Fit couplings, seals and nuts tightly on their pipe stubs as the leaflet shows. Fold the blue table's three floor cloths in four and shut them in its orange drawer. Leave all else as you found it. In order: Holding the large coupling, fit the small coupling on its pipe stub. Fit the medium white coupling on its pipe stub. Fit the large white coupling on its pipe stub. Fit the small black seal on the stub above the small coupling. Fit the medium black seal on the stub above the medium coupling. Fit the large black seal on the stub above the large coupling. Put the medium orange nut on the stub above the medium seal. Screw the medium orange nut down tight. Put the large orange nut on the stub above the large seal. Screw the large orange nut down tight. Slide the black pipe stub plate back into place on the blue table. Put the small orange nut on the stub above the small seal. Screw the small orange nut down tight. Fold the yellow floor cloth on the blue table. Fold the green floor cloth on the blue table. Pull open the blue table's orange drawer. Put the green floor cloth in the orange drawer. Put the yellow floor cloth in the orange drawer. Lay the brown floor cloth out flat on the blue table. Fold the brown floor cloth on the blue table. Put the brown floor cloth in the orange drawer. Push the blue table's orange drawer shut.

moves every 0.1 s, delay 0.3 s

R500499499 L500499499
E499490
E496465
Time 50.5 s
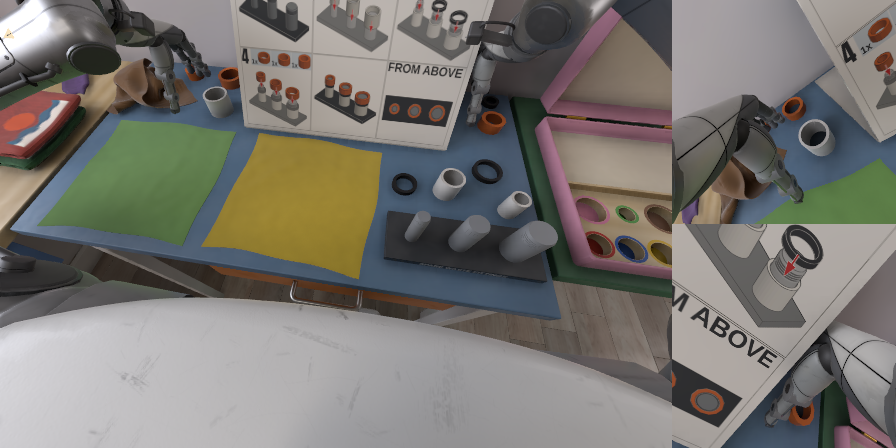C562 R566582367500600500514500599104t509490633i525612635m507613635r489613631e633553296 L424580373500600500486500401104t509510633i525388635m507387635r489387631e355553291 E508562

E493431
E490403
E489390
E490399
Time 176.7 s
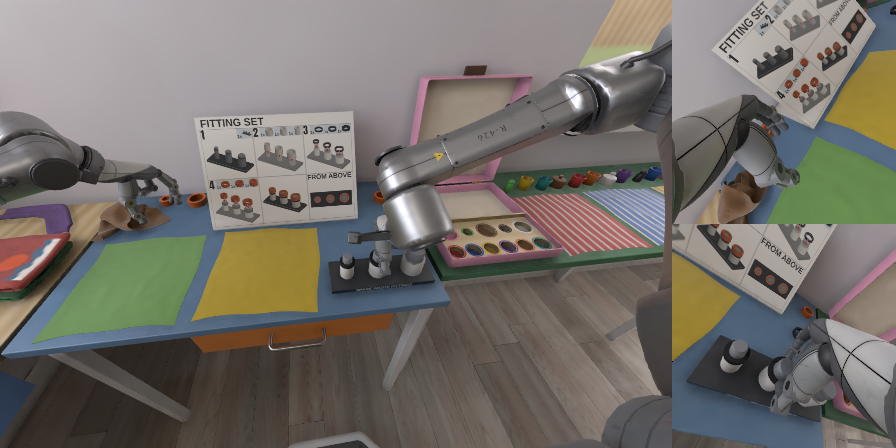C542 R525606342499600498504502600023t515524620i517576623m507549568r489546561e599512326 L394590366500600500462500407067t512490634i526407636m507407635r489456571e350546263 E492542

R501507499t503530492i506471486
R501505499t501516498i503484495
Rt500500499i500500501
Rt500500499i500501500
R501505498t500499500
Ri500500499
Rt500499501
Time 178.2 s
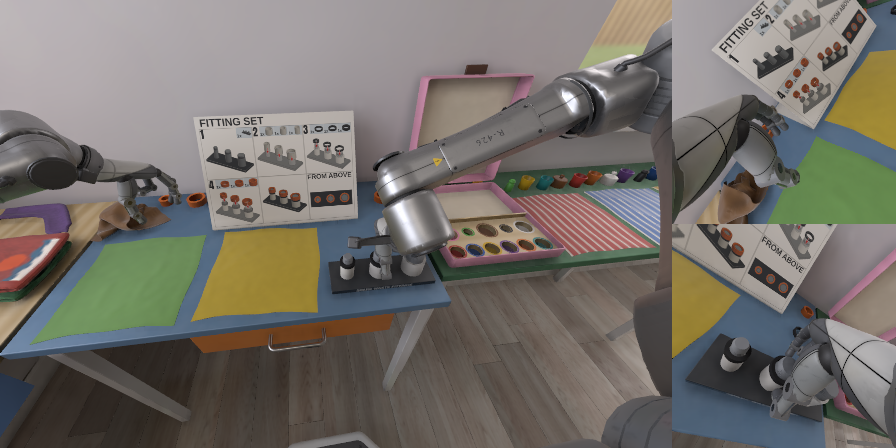C542 R525607341500600500504500600036t513515626i516587627m507547576r489545567e598512326 L395590366500600500462500407067t512490634i526407636m507407635r489456571e350545261 E492542

R501475500t499497503i500503504m500500501r500500501e505483489
R501473501500499500500i500503503
R503479510500498500500
R507489524500497500500t500499501
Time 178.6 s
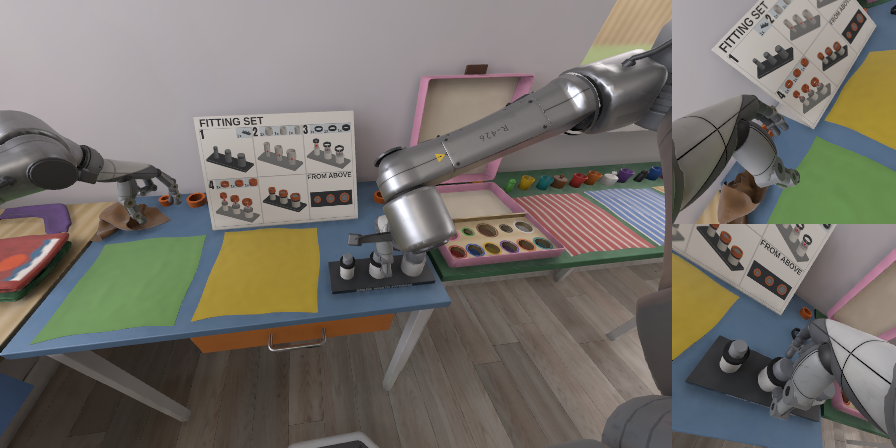C542 R525604340500600500504500600034t514516625i516586627m507547580r489544571e599510325 L395590366500600500462500407067t512490634i526407636m507407635r489456571e350545261 E492542

R511496536500496500500
R512499540500495500500
R512499540500495500500
R512500540501496501500e508507497
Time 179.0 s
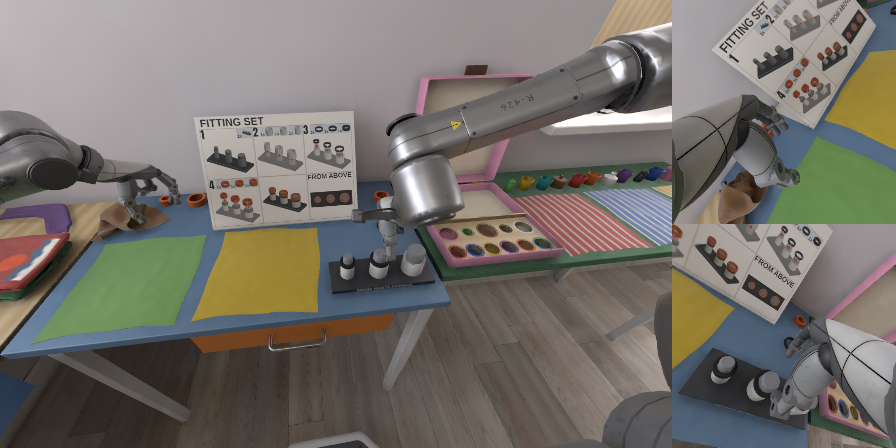C542 R526596346500600500502500600039t513513629i516589630m507547580r489544571e603506320 L395590366500600500462500407067t512490634i526407636m507407635r489456571e350546262 E492542

R512500540501496501500
R512499540501495500500
R512502538501495500500
R510506534501495501500
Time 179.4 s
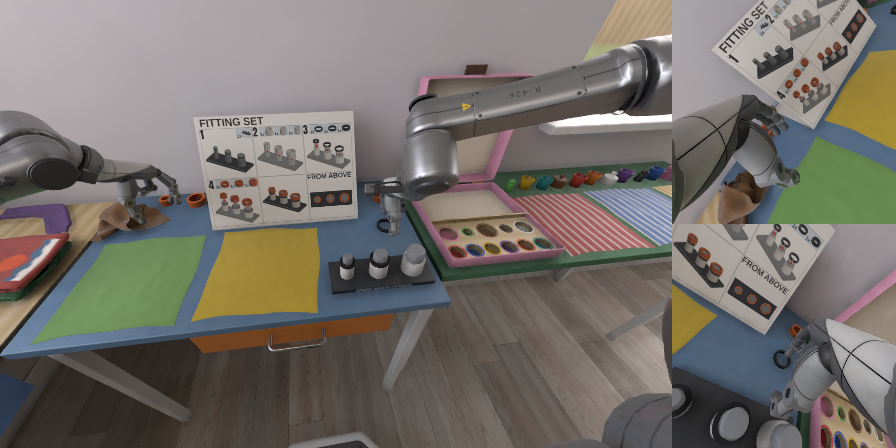C542 R530596362500600499495501600039t513512629i516589630m507547580r489544571e609508317 L394590366500600500462500407067t512490634i526407636m507407635r489456571e349545261 E492542

R508511526501496501500
R506516516
R503520508
R501523503
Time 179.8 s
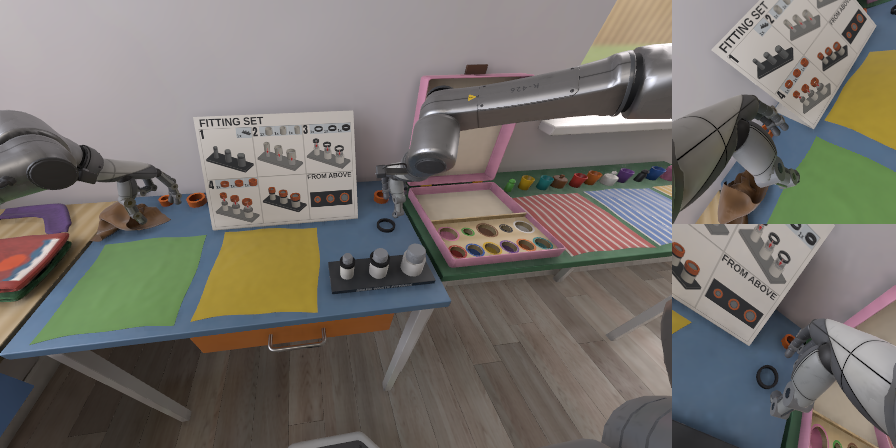C542 R535597379500600499488501599039t513512629i516589630m507547580r489544571e611512318 L395590366500600500462500407067t512490634i526407636m507407635r489456571e349545261 E492542

R501526501e494511509
R500527500
R500521499
R501510498
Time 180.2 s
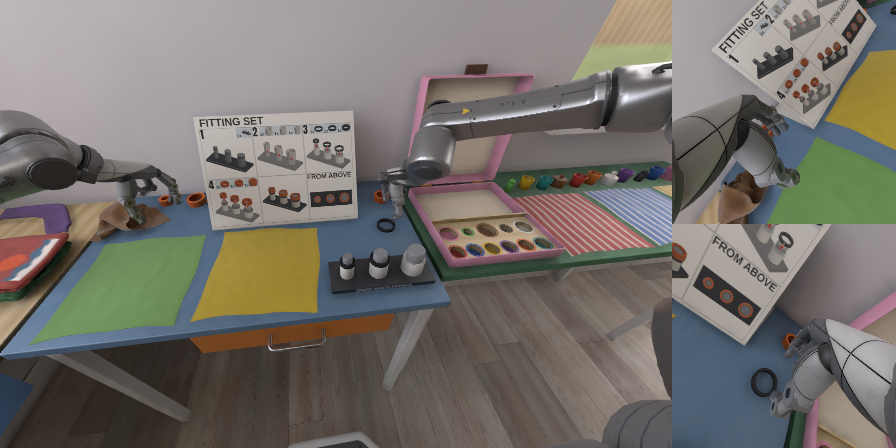C542 R536605384500600500486500599039t513512629i516589630m507547580r489544571e610517321 L395590366500600500462500407067t512490634i526407636m507407635r489456571e349545261 E492542

hold
hold
R500499499
hold
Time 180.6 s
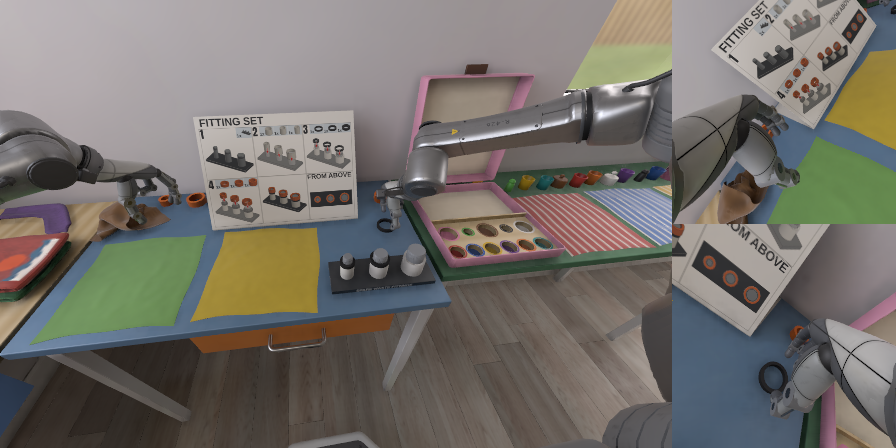C542 R536613384500600500486500599039t513512629i516589630m507547580r489544571e608520323 L395590366500600500462500407067t512490634i526407636m507407635r489456571e349545261 E492542

hold
R500499500
hold
R500500499
hold
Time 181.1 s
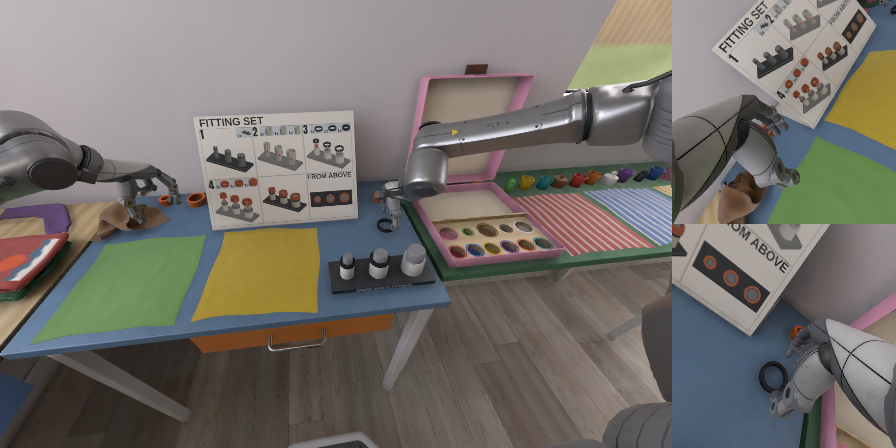C542 R536613384500600500486500599039t513512629i516589630m507547580r489544571e608520323 L395590366500600500462500407067t512490634i526407636m507407635r489456571e349545261 E492542

hold
R500502499
R500505499
R501507499
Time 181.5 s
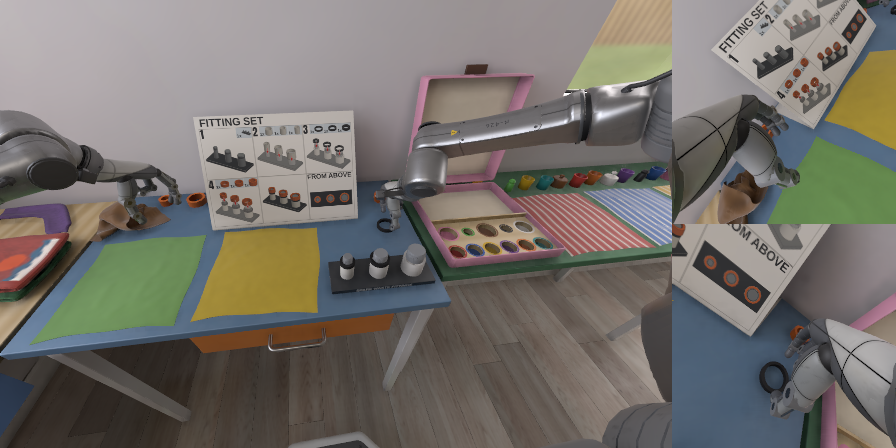C542 R536613384500600500486500599039t513512629i516589630m507547580r489544571e608521323 L395590366500600500462500407067t512490634i526407636m507407635r489456571e349545261 E492542

R501507500
R501506500
R500505499
R500504499
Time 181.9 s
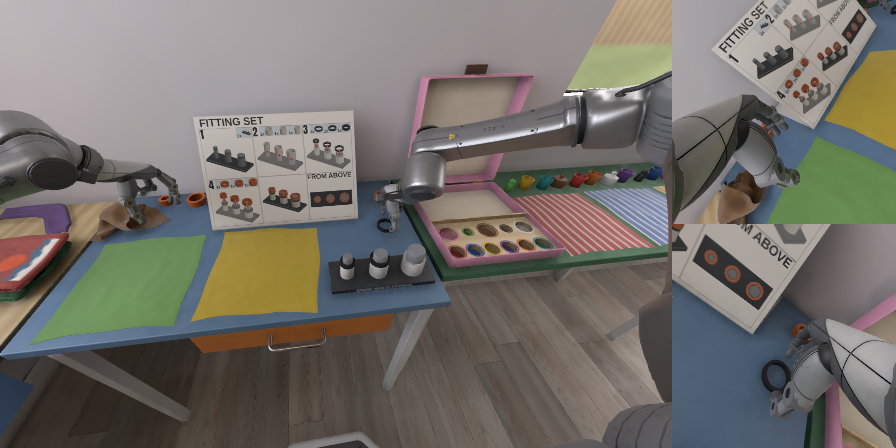C542 R536616384500600500486500599039t513512629i516589630m507547580r489544571e608522324 L395590366500600500462500407067t512490634i526407636m507407635r489456571e349545261 E492542

R500504499t500502497i500498498
R501503499t501505494i500495495
R501502499t501505495i500495495
R501501499t501504496i501496496
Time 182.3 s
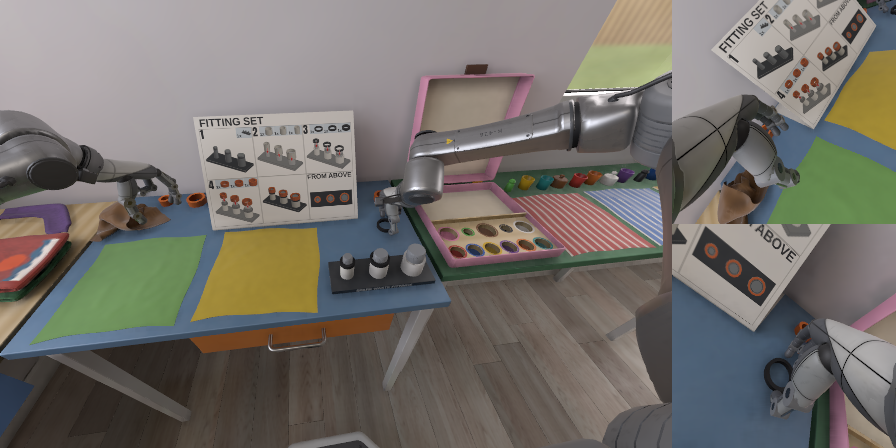C542 R536618384500600500486500599039t513513629i516588629m507547580r489544571e607523324 L395590366500600500462500407067t512490634i526407636m507407635r489456571e349545261 E492542

R500501499i501496499
R500501499t499500502i500499500
R500501499t499502504i500497500m500500498r500500498
Rt499504503i500496499m500500496r500500497
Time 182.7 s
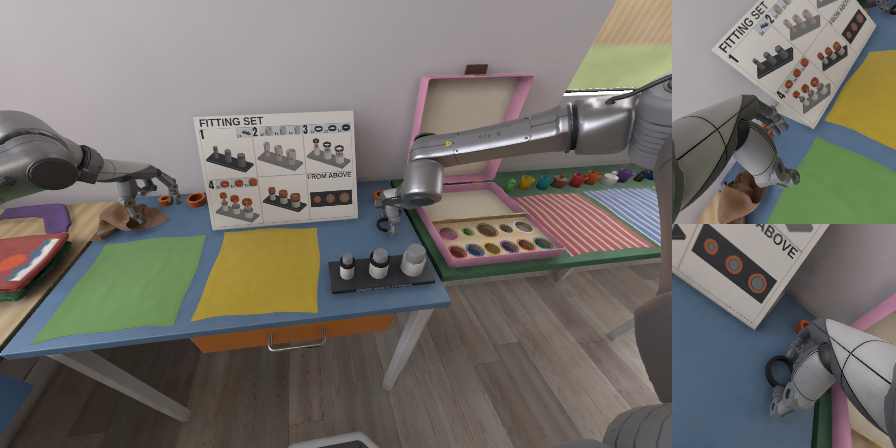C542 R536619384500600500486500599031t514517622i516583624m507547580r489544571e607524325 L395590366500600500462500407067t512490634i526407636m507407635r489456571e349545261 E492542

R501502499t500505501i501495499r500500497
Rt501506498i501495499m500500497r500500497
Rm500500497r500500497
Rt500505498m500500497r500500497
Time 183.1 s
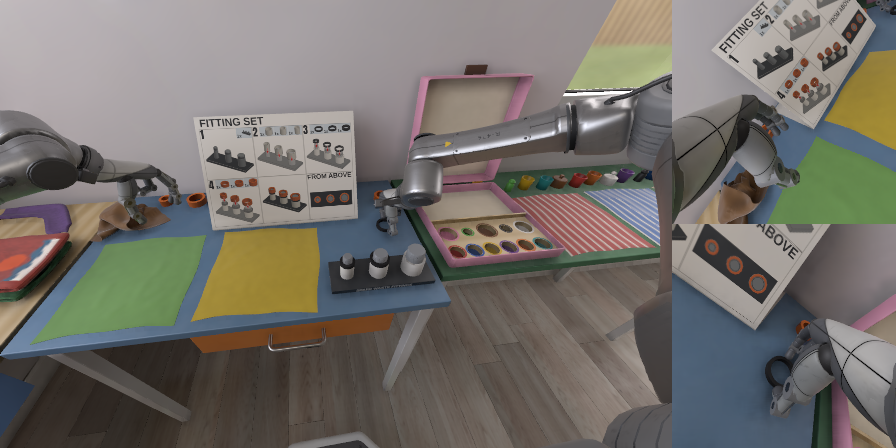C542 R536619384500600500486500599030t514518625i517580624m507547577r489544569e607524325 L395590366500600500462500407067t512490634i526407636m507407635r489456571e349545261 E492542

Rt500505498i500496499m500500497r500501497
Rm500500497r500501497
Rt500505499m500500497
Ri500497500m500501498r500501498
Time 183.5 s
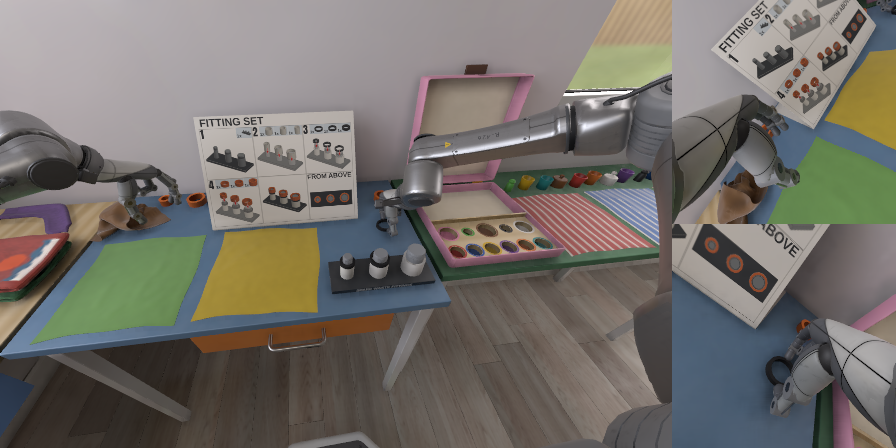C542 R536620384500600500486500599027t515520623i517578623m507547574r489544565e607524325 L395590366500600500462500407067t512490634i526407636m507407635r489456571e349546261 E492542

Rt500503499r500501500
Rt500502500i500498500m500500501r500500501
Rt500501500i500499500m500500503r500499503
Rm500500504r500499503
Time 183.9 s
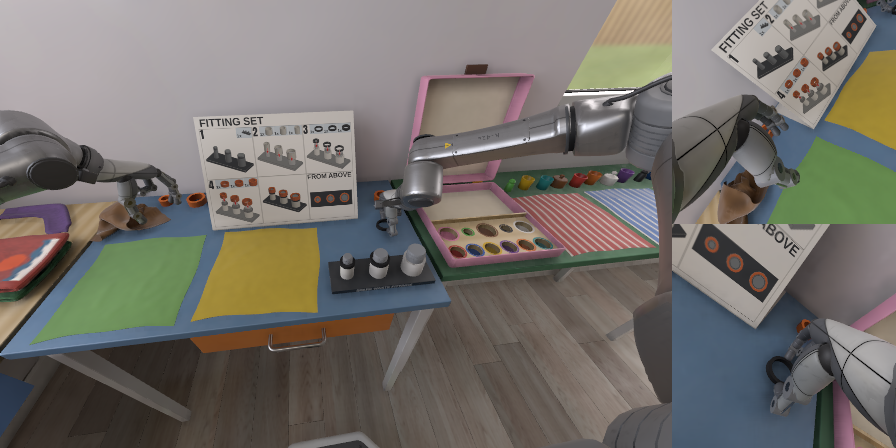C542 R536620384500600500486500599025t515521622i517577623m507548570r489545562e607524325 L395590366500600500462500407067t512490634i526407636m507407635r489456571e349545261 E492542

Rt500501500m500500504r500499503
Rr500499503
R500496499m500499502
R500492499t500501500i500500501m500500502r500500502
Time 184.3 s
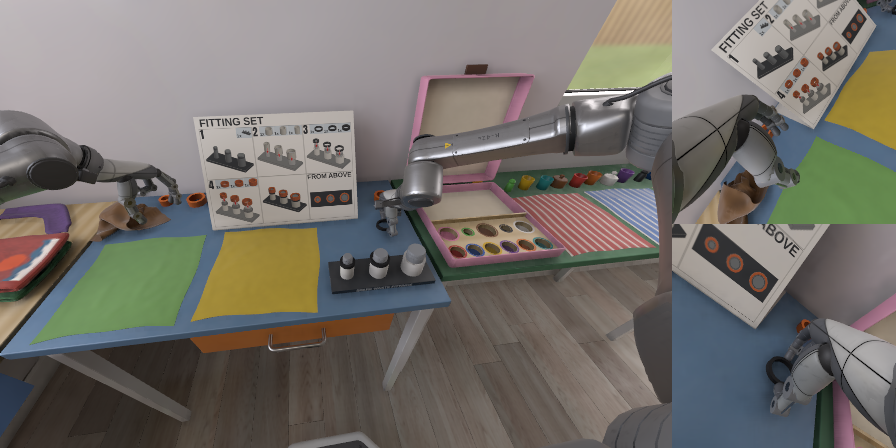C542 R536620384500600500486500599025t515521622i517577623m507548574r489545565e607524325 L395590366500600500462500407067t512490634i526407636m507407635r489456571e349545261 E492542

R500490499m500500502
R501490499i500499500
R501490499i500499499m500500501r500500501
R501490499
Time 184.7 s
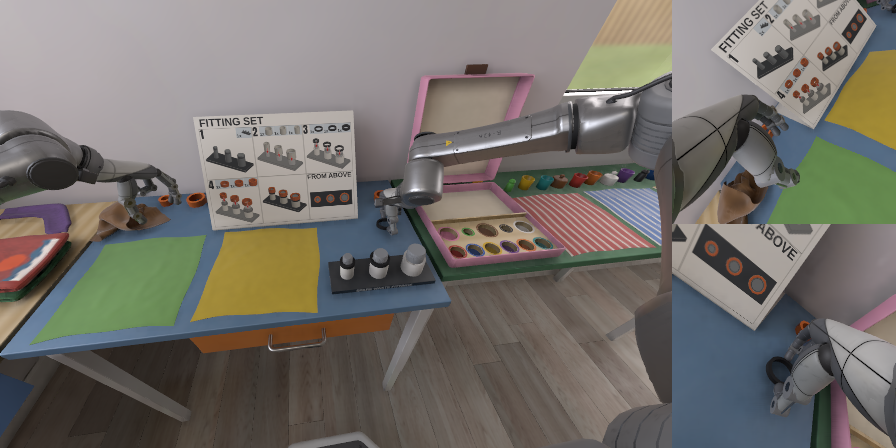C542 R536618384500600500486500599026t515521622i517578624m507547577r489544568e607524325 L395590366500600500462500407067t512490634i526407636m507407635r489456571e349545261 E492542

R500493499m500500501
Rt500501500
hold
hold
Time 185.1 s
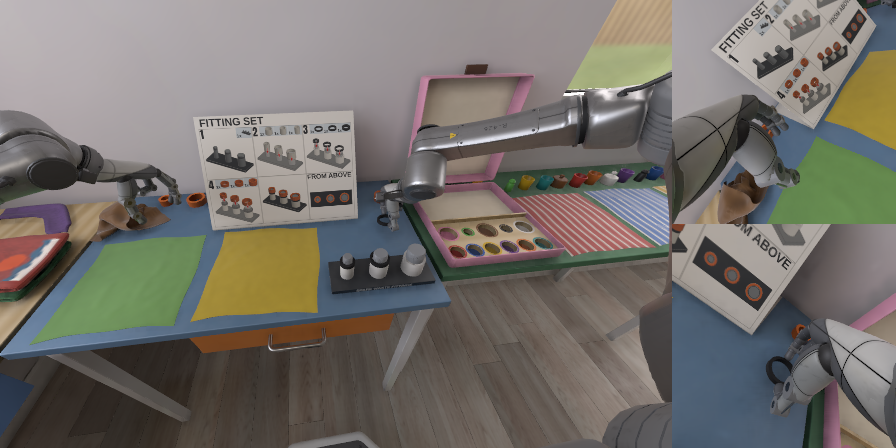C542 R536614384500600500486500599026t515521622i517579624m507547578r489544569e608522323 L395590366500600500462500407067t512490634i526407636m507407635r489456571e349545261 E492542

R502490497i500498500
R502481494m500500499
R502476492r500500499
R502477491e502487493
R502477493
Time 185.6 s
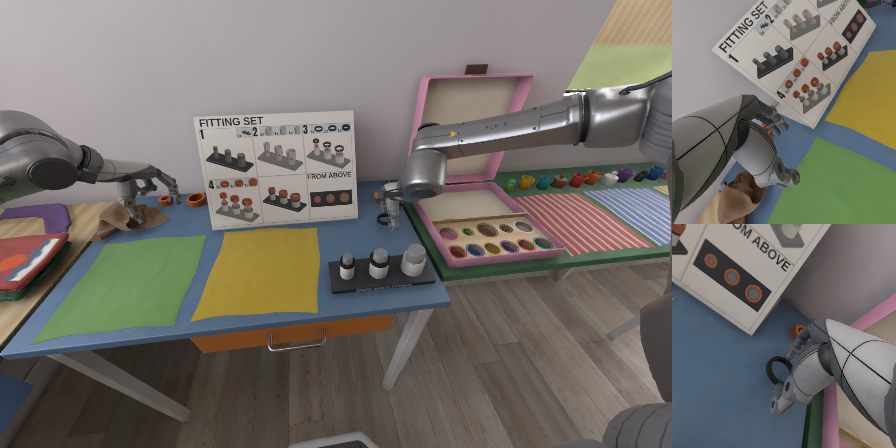C542 R536613383500600500486500599027t515520622i517579624m507547578r489544570e608521323 L395590366500600500462500407067t512490634i526407636m507407635r489456571e349545261 E492542

R501479492
R502481490
R503483487r500500501
R504486483500502500500
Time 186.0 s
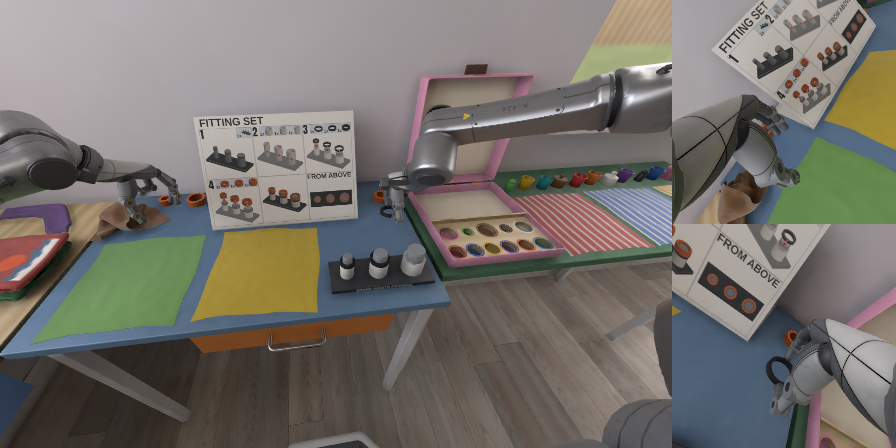C542 R536603381500600501486499599027t515520622i517579624m507547578r489544569e611515319 L395590366500600500462500407067t512490634i526407636m507407635r489456571e349545261 E492542

R505489479500503500500m500500501
R505494475501504500500
R507497473501504500500
R507499471501504500500
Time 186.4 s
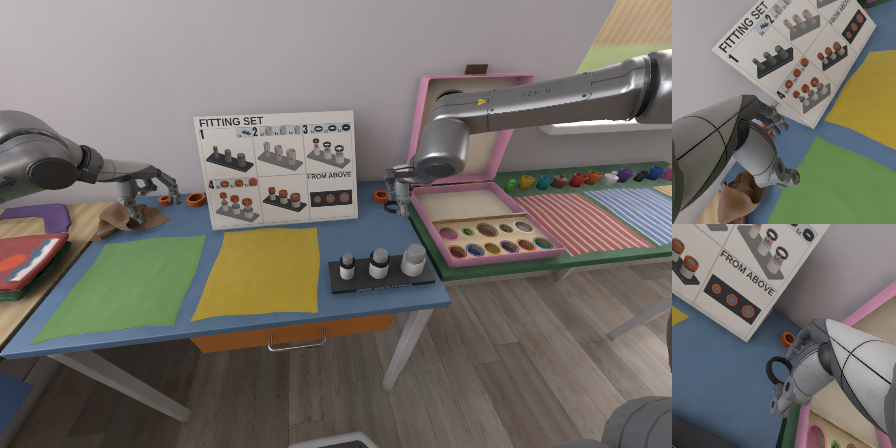C542 R538597376500600501487499599027t515520622i517579624m507547578r489544569e614512315 L395590366500600500462500407067t512490634i526407636m507407635r489456571e349545261 E492542

R507499471500504500500t500501500
R506499471500504499500e504496494
R507499471501504499500e503494493
R507500470501504499500
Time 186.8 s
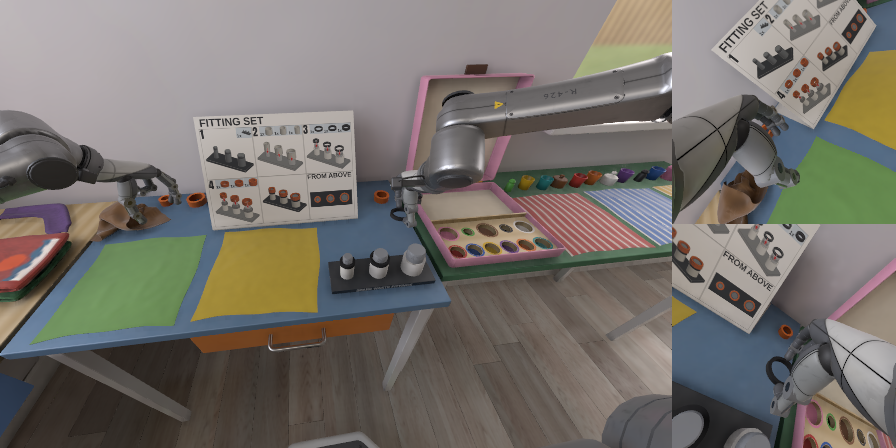C542 R540595365500600503493497600027t515520622i517579624m507547578r489544570e618510310 L394590366500600500462500407067t512490634i526407636m507407635r489456571e349545261 E492542

R507500470501504500500
R506500472500504500500
R505502475500504500500
R504504484
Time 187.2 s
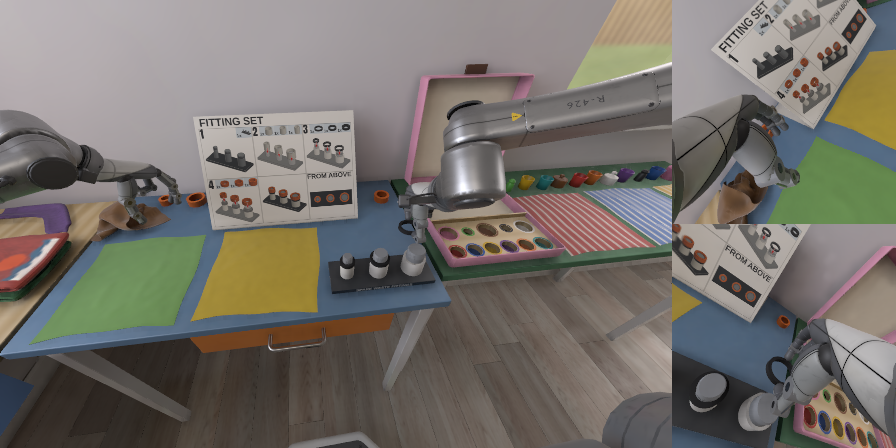C542 R543595353500600504499496600027t515520623i517579624m507547578r489544570e620508307 L395590366500600500462500407067t512490634i526407636m507407635r489456571e349545261 E492542

R502506493
R501507498
R500508499
R500505499
